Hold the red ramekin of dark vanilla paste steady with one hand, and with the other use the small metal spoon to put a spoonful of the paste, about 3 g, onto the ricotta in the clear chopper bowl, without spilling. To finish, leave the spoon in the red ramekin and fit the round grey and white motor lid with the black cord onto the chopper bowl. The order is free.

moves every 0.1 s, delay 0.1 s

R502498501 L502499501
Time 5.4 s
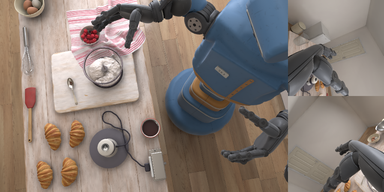C576 R477657337441509420420506560096t517487622i529606624m506607625r482607621e504671430 L559649264404484522525474593096t517513622i529394624m506393625r482393621e633709235

R502496501 L502496501e496501502
R502491501e507487503 L503491502e489501506
R503484502e511476505 L503484502e485498510
R503477502e512470505 L503477502e485493512
R503472502e512467504 L502473501e485488513
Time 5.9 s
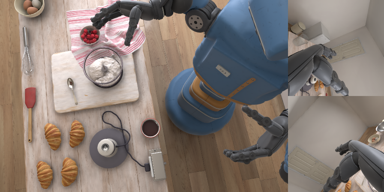C576 R477651338441509420420506560096t517487622i529606624m506607625r482607621e508663432 L559642265404484522526474593096t517513622i529394623m506393625r482393621e627707239

R502472501e511468503 L501473500e487486512
R501476500e509471502 L501476500e491487510
R501479500e507473501 L501479500e493488509
R502479500e505474501 L502480500e494488508
R502478500e505473501 L502478500e493487509
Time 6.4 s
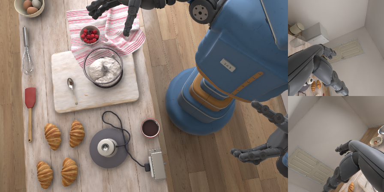C576 R477637338441509420420506560096t517487622i529606624m506607625r482607621e512647434 L559628264404484522525474593096t517513622i529394623m506393625r482393621e622699244

R502478500e506473500 L502477500e493487509
R502479500e505475500 L501479500e493488509
R501480500e504476500 L501481500e493489509
R501480500e505475500 L501481500e491489511
R501482500e504475500 L502482500e490491512
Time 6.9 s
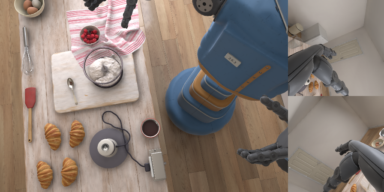C576 R477627338441509420420506560096t517487622i529606624m506607625r482607621e515634435 L559619264404484522525474593096t517513622i529394623m506393625r482393621e617691249

R502488500e502479499 L502489500e489497513
R502495499e501489499 Le490502511
Re501497499 L501499500
hold
hold
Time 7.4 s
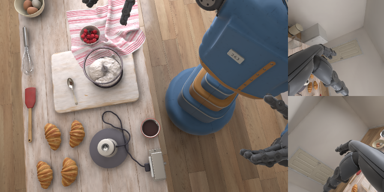C576 R477625337441509420420506560096t517487622i529606624m506607625r482607621e516628435 L559616264404484522525474593096t517513622i529394623m506393625r482393621e614691254

hold
hold
Rm500491501r500497501
Rm500466493r502477499
Rm500445472r505443481
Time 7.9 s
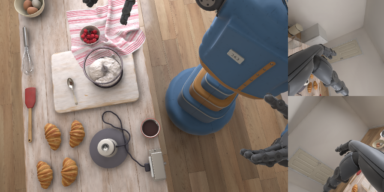C576 R477624337441509420420506560096t517487622i529606624m506595625r483601622e516628435 L559616264404484522525474593096t517513622i529394623m506393625r482393621e614691254

Ri500499500m500449457r505439456
Rm500471461r503459450
hold
Rm500497492
Rm500499495r500500494
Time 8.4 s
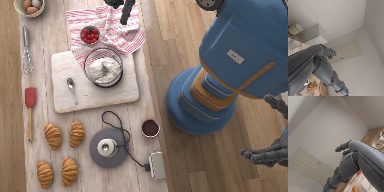C576 R477624337441509420420506560071t517487622i529605624m506544579r487540571e516628435 L559616264404484522525474593096t517513622i529394623m506393625r482393621e614691254

Rr500501496
Lr500504501
Lr502523500
Lr505557482
Lr505560457
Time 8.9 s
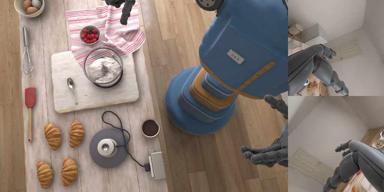C576 R477624337441509420420506560071t517487622i529605624m506544575r487540567e516628435 L559616264404484522525474593096t517513622i529394623m506393625r484419620e614691254

Lr503541450
hold
hold
Lr500501494
R498500503t500504501i499491501 L500500499499500499500r500500496
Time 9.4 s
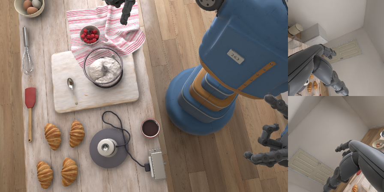C576 R477624337441509420420506560071t517487622i529605624m506544575r487540567e516628435 L559616264404484522525474593096t517513622i529394623m506393625r487460570e614691254

R487505510500502497500t500509502i499486502 L492504496496502495500e510498492
R474511517500504494500t500511502i499484498 L483509493493504491500e518496486
R461517524500506491500t500512500i499487492 L477513491491505488500e525490482
R455524528501506489500t500511496i499488487 L473516491490506486500e527487481
R454531528501505488500t500510492i499489487 L471520491488508485500e528483482
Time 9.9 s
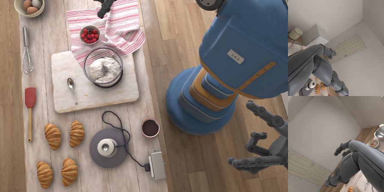C576 R460633347437517424426516565044t517502623i527583617m506544575r487540567e509642440 L548623260405505530528481594096t517513622i529394623m506393625r487460567e623687247

R455537525502504487500t500512485i499490491e485538508 L471524490487509484500e520486488
R458543520503503487500t500511487i499490496e490529506 L471527489487511484500e506492495
R462548514504501487500t500510491i499494499e495520504 L471531491488512485500e499497501
R466553507505499487500t500510497i500495500 L473535493488513486500e496501502
R471556501506497487500t500511499i500495500 L476537494488513487500
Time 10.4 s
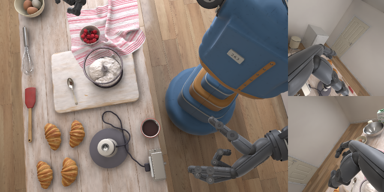C576 R437659356442537427433529568021t517519608i526570609m506544575r487540567e504657443 L532640256419539543544493589096t517513622i529394623m506393625r487460567e628683244

R476559493507495488500t500502499i500497499m500500499 L478539494488514488500e496503502
R481559487508493489500t500496500i500499500 L480540495489514489500e500499500
R486558481509491490500t500499500i500499500 L482542496490514490500e498500501
R491557476510490491500t500502500 L484542497490514491500e493505504
R495556471511488492500t500504500 L486544499491515493500e492510505
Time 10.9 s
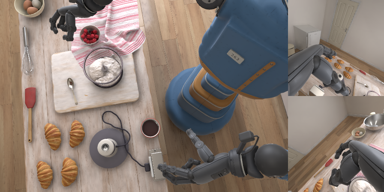C576 R427692347463559428430533563016t517523608i526566609m506544574r487540567e495668436 L521665253443564551566498575096t517513622i529394623m506393625r487460567e626684245

R498555468513486494500t500504500 L488545500492515494500
R502553465515485496500t501507498i500493497m500500499r500500498 L490546501492514494500
R505551462516483497500t500502500i500500501m500500501r500499500 L492545502493514495500
R506547460519481500500t500503499i500497499m500500499r500500499 L494546502493514496500
R505541461522479504500t499499501i500504502m500500501r500500501 L495546503494514497500
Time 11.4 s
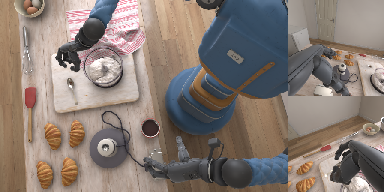C576 R428723328488581442415522547009t518528607i525563608m506544575r487540566e487697415 L515691254465576554584500555096t517513622i529394623m506393625r487460567e622692248

R503532466523479506500 L496546504494513497500
R498523474524480509500 L497546504494513497500
R492512482524482511500t500499500i500501500 L498546506495513498500
R487508489523484511500 L499546507495513499500
R484519493521487507500 L500545509496511499500
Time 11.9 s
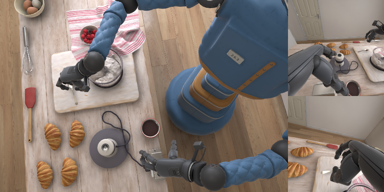C576 R425736316489597479402492517011t517527607i526566609m506544575r487540566e484703395 L513717256482583553595500532096t517513622i529394623m506393625r487460567e618701253

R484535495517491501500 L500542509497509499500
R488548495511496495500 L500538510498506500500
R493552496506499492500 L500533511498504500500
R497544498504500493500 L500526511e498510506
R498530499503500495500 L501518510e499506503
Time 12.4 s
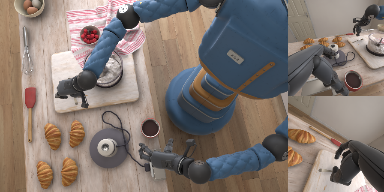C576 R419760314497600499400497507011t517527607i526566609m506544575r487540566e487708381 L512738262489585552598500521096t517513622i529394623m506393625r487460567e617709258

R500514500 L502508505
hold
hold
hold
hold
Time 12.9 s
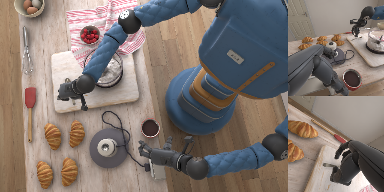C576 R418764314500600500400500507011t517527607i526566609m506544575r487540566e487709379 L512740263489585552598500522096t517513622i529394623m506393625r487460567e617710258

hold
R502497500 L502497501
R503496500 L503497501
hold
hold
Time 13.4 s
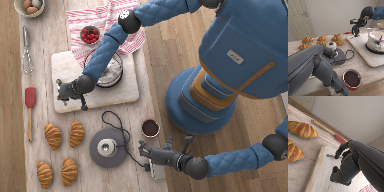C576 R419764314499600500400499507011t517527607i526566609m506544575r487540566e487709379 L512740263489585552598500522096t517513622i529394623m506393625r487460567e617710258

hold
R494498501
R486498500
R480498499500499499500e500489477
R478498499
R480497500
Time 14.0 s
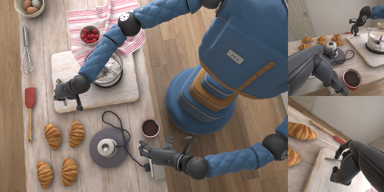C576 R411764314501600500400501506011t517527607i526566609m506544575r487540566e487705371 L512740263489585552598500522096t517513622i529394623m506393625r487460567e617711258

R486498500
R493498501
hold
hold
hold
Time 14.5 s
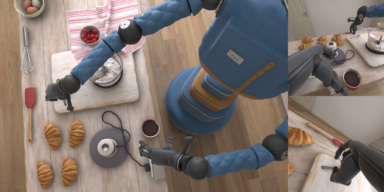C576 R405764313501600500400501506011t517527607i526566609m506544575r487540566e488703365 L512740263489585552598500522096t517513622i529394623m506393625r487460567e617711258

hold
hold
R503497501
R504497501
L502498501
hold
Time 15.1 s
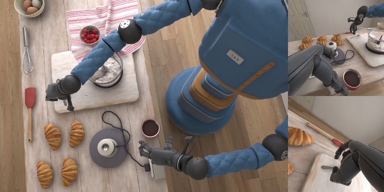C576 R405764313500600500400500506011t517527607i526566609m506544575r487540566e488703365 L512740263489585552598500522096t517513622i529394623m506393625r487460567e617711258

hold
hold
R502500501 L502501500e496505505
R502507501e497501498 L502508500e494517509
R503516500e495507500 L502517501e492529511
R502520501e495514500 L502521500e492533510
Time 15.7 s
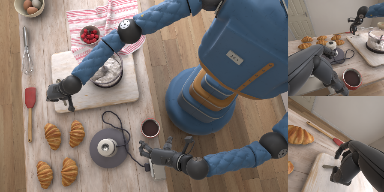C576 R406769314500600500400500506011t517527607i526566609m506544575r487540566e487705366 L513745263489585552598500522096t517513622i529394623m506393625r487460567e616718261

R502518500e495515501 L501519501e493531509
R502512501e495512502 L502514500e493525507
R503504501e497505500 L502505501e493515507
Re500499497 Le495504506
hold
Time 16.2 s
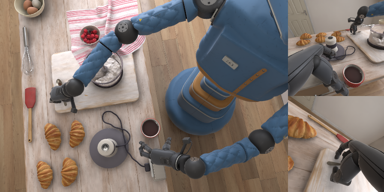C576 R405774313500600500400500506011t517527607i526566609m506544575r487540566e484709368 L512750263489585552598500522096t517513622i529394623m506393625r487460567e614730264

hold
hold
hold
R502500501
R503502501
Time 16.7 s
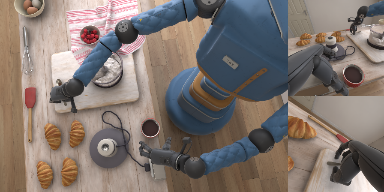C576 R405775314500600500400500506011t517527607i526566609m506544575r487540566e485709368 L512751263489585552598500522096t517513622i529394623m506393625r487460567e614730265

R503504501
R502504501
R502503501
R502503500
R502503501
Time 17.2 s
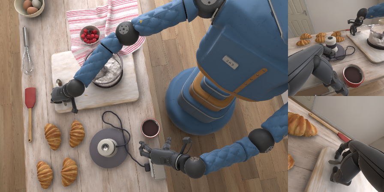C576 R405778313500600500400500506011t517527607i526565608m506544575r487540566e485710366 L512751263489585552598500522096t517513622i529394623m506393625r487460567e614730265

R502498501
R503498501
hold
R503498501i500500501
hold
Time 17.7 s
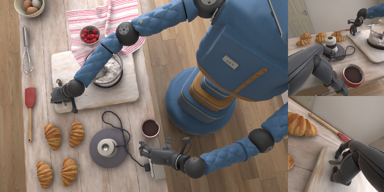C576 R405778314500600500400500506011t517527607i526566609m506544575r487540566e485710367 L512751263489585552598500522096t517513622i529394623m506393625r487460567e614730265

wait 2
Rt500505500i499495500
R503498501
R503497501i499495500
Ri499495500
Ri499495500
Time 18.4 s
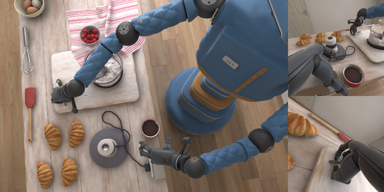C576 R406777314500600500400500506004t517532607i525560609m506544575r487540566e485710367 L512751263489585552598500522096t517513622i529394623m506393625r487460567e614730265

Rt500501500i499495500
Rt500503500i499495500
Rt500504500i499495500
Rt501500500i500499499
Rt501502499i500497498m500500498r500500499
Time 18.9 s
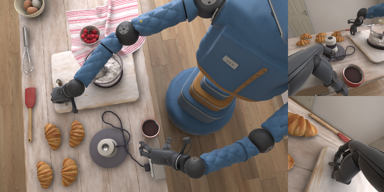C576 R405777313500600500400500506000t517534608i525554610m506544575r487540566e485710367 L513751263489585552598500522096t517513622i529394623m506393625r487460567e614730265

R502498501t501502498i500497497m500500497r500500497
Rt501504498i500496498
Rm500500497r500500497
Rt500504499i500497499m500500497r500500497
Rt500503499i500498499m500500497
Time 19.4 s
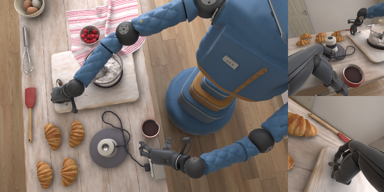C576 R405777314500600500400500506000t517533607i525554609m506544570r487540562e485710367 L512751263489585552598500522096t517513622i529394623m506393625r487460567e614730265

Rm500500497r500501498
R503497501i500498499
Rm500500499
hold
hold
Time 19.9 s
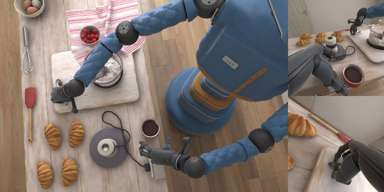C576 R406777314500600500400500506000t517533607i525554609m506544568r487541561e485710367 L512751263489585552598500522096t517513622i529394623m506393625r487460567e614730265

R502497500 L502497501
R502491500e502493495 L502492501e497493504
R502482501e503483494 L502484500e495485508
R502475502e504477494 L502477501e494478509
R504475501e504477493 L502475501e495477508
R503477500e504479492 L502478501e495478507
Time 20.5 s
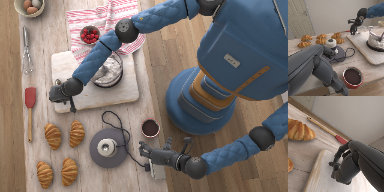C576 R405769314500600500400500506000t517534607i525554609m506544568r487541561e485701366 L513743263489585552598500522096t517513622i529394623m506393625r487460567e612723268

R502483500e506483489 L502484500e496480507
Re507490487 L502492500e496486507
Le497493505
hold
R503497501
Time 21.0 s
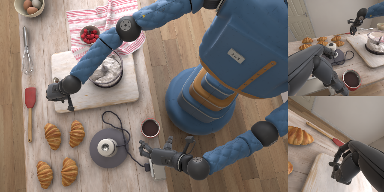C576 R405765313501600500400501506000t517534607i525554609m506544568r487541561e487696363 L513738263489585552598500522096t517513622i529394623m506393625r487460567e611718270

hold
R503495501
R509486500500497500500 L502498500
R517476499500494499500
R526467498500490498500
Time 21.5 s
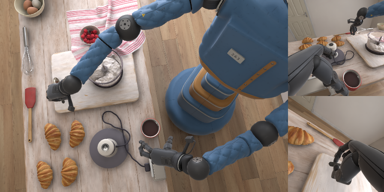C576 R407761313501600500400501503000t517534607i525554609m506544568r487541561e484692371 L512738263489585552598500522096t517513622i529394623m506393625r487460567e611718270

R535462495500487498500
R545467492501483497500
R552476490501480496500i500497499
R554482490501478496500t501504499i500496498m500500499r500500499
R555485490501477496500
